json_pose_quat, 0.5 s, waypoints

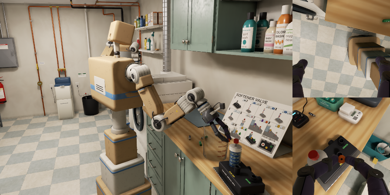R 165 -772 212, 21 -66 -72, -95 -30 0, 11, tips 0 -13 146, 0 14 147. L 365 367 276, 0 0 -100, 0 -100 0, 126, tips 0 75 146, 0 -74 147. Base. Camera -599 -1337 642, 51 82 -26, 85 -53 -2
{"right": {"position": [0.165, -0.772, 0.212], "rotation": [0.222, 0.748, -0.549, 0.300], "gripper": 0.011, "thumb": [0.000, -0.013, 0.146], "index": [0.000, 0.014, 0.147]}, "left": {"position": [0.365, 0.367, 0.276], "rotation": [0.000, -1.000, 0.000, 0.001], "gripper": 0.126, "thumb": [0.000, 0.075, 0.146], "index": [0.000, -0.074, 0.147]}, "base": [0.000, 0.000, 0.000]}

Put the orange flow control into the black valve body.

{"right": {"position": [0.183, -0.859, 0.141], "rotation": [0.180, 0.764, -0.570, 0.242], "gripper": 0.000, "thumb": [0.000, -0.004, 0.142], "index": [0.000, 0.002, 0.142]}, "left": {"position": [0.365, 0.366, 0.276]}}
